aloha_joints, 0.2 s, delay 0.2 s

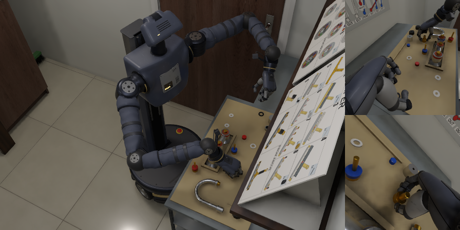R joints 66 35 -65 95 56 -68 25, 608 -99 25, 1 0 -100, 86 51 1, 24, tips 15 27 124, 24 67 125, 6 66 125, -10 40 62, -21 40 56. L joints 88 80 -82 113 117 -56 8, 457 252 140, -23 -44 -87, -88 47 0, 25, tips 16 -19 106, 16 -75 108, 6 -43 74, -10 -40 66, -21 -39 59. Torso joints 619. Base. Camera 1143 -833 1556, -49 40 -77, 69 73 -7
[1.540, 1.403, -1.433, 1.968, 2.045, -0.978, 0.139, 0.26, 0.016, -0.019, 0.106, 0.016, -0.075, 0.108, 0.006, -0.043, 0.074, -0.010, -0.040, 0.066, -0.021, -0.039, 0.059, 1.151, 0.615, -1.134, 1.666, 0.976, -1.179, 0.438, 0.25, 0.015, 0.027, 0.124, 0.024, 0.067, 0.125, 0.006, 0.066, 0.125, -0.010, 0.040, 0.062, -0.021, 0.040, 0.056, 0.619, 0.000, 0.000, 0.000]

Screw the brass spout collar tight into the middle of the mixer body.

[1.540, 1.404, -1.433, 1.969, 2.045, -0.978, 0.139, 0.26, 0.016, -0.019, 0.106, 0.016, -0.075, 0.108, 0.006, -0.043, 0.074, -0.010, -0.040, 0.066, -0.021, -0.039, 0.059, 1.187, 0.625, -1.112, 1.674, 1.089, -1.193, 0.304, 0.09, 0.016, 0.044, 0.119, 0.023, 0.057, 0.122, 0.006, 0.056, 0.122, -0.009, 0.041, 0.057, -0.021, 0.041, 0.052, 0.619, 0.000, 0.000, 0.000]
